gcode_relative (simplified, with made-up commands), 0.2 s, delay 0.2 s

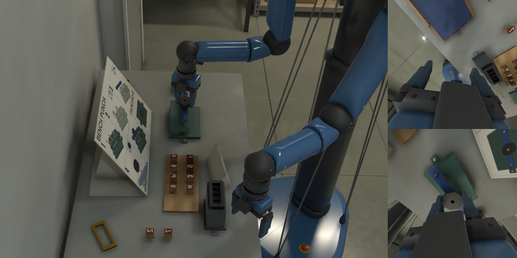R 337 -354 111, 0 0 -100, 44 -90 0, 46. L 594 215 199, 0 0 -100, 0 -100 0, 94. Base. Camera 1352 772 1430, -50 -52 -69, -75 66 4

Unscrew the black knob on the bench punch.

T1 G91 G1 X0.1 Y0.5 Z0.1 A0.0 B0.2 C23.8 S35.8
